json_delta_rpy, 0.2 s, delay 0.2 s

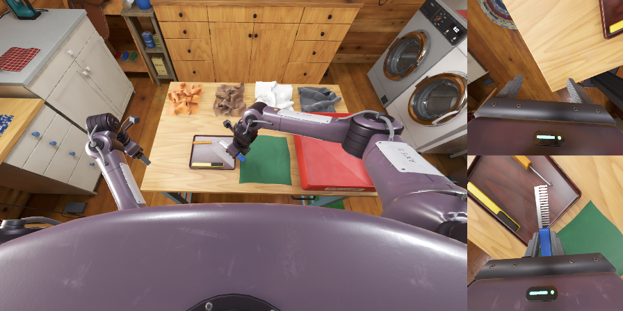R 475 -9 59, 14 15 -98, 73 -68 0, 22. L 429 394 114, -1 0 -100, -54 -84 1, 92. Base. Head 0 63. Camera 119 1 736, 45 0 -89, 0 -100 0

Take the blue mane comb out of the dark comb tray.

{"right": {"position": {"x": -2.8, "y": -14.6, "z": -0.7}, "rotation": {"roll": 0.0, "pitch": 0.0, "yaw": -6.3}, "grip": 0.18}}
